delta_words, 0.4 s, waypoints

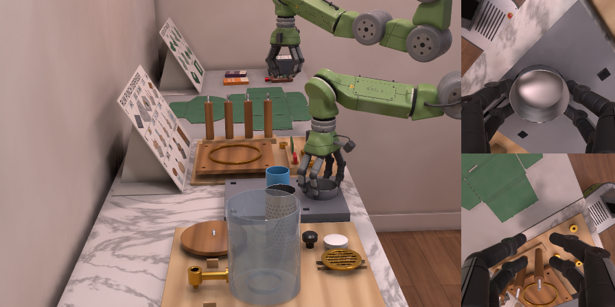R 156 490 2046, -4 100 -7, 87 0 -50, 30, tips 18 -23 147, 18 23 146, -18 23 146, -18 -23 146. L 204 649 1494, -2 100 1, -71 0 -70, 67, tips 19 44 147, 18 -39 147, -18 -38 146, -18 42 147. Base. Camera 697, -1 35 94, 100 4 0

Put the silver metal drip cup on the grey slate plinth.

R right 0 open 1t500499500i500500501m500500501r500500501 L down 10 away 1 tipaway 0 close 15t500492500i500518497m500517497r500479497 B500500500
